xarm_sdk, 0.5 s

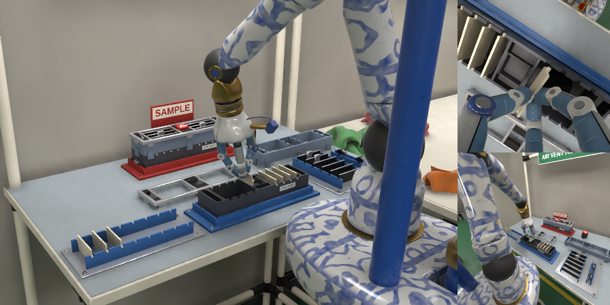R 358 127 97, 0 -23 -97, 0 97 -23, 2, tips 0 -11 147, 7 5 147, -6 4 147. Base. Camera -478 807 563, 74 -57 -37, -60 -80 2
arm.set_servo_cartesian([358.3, 127.1, 97.2, -166.6, -0.2, 179.9])
arm.set_gripper_position(13)
arm.move_thumb(0.0, -11.4, 147.1)
arm.move_index(7.0, 4.6, 146.7)
arm.move_middle(-6.4, 4.1, 147.0)
base.move(0.0, 0.0, 0.0)

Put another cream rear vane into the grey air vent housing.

arm.set_servo_cartesian([358.7, 126.9, 92.1, -166.0, 0.4, 180.4])
arm.set_gripper_position(0)
arm.move_thumb(0.0, -8.3, 146.0)
arm.move_index(3.8, 2.2, 144.7)
arm.move_middle(-3.3, 1.0, 145.0)
base.move(0.1, 0.1, 0.0)
